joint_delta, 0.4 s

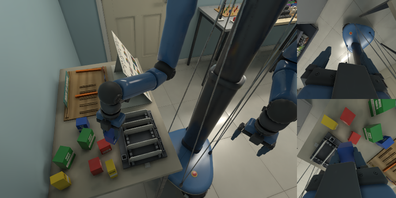R joints 0 4 109 -2 -106 -19, 478 -221 162, 13 -4 -99, 31 -95 8, 43. L joints 6 -49 144 0 -96 -6, 150 223 153, 0 0 -100, 0 -100 0, 94. Torso joints 845. Base. Camera 645 98 762, -51 -41 -76, -65 76 3

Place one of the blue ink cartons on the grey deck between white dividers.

R417443532567521309497 L498500500500500502500 B500500500
